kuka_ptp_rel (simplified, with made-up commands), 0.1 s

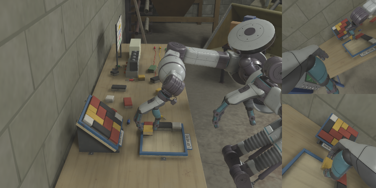R joints 139 -6 -93 83 65 -88 92, 737 325 84, 1 0 -100, 100 -5 1, 42, tips 21 26 153, 30 88 155, 6 89 154. L joints -34 73 118 114 99 -98 9, 414 624 290, 0 0 -100, -100 0 0, 119, tips 21 14 152, 30 -130 154, 6 -130 154. Torso joints 270. Base. Camera 791 1681 914, -1 -90 -43, -100 1 0

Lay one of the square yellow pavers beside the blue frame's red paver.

R: PTP_REL {A1 -0.22, A2 -0.17, A3 -0.02, A4 -0.25, A5 0.28, A6 -0.41, A7 0.22}
R: GRIP(28.0)
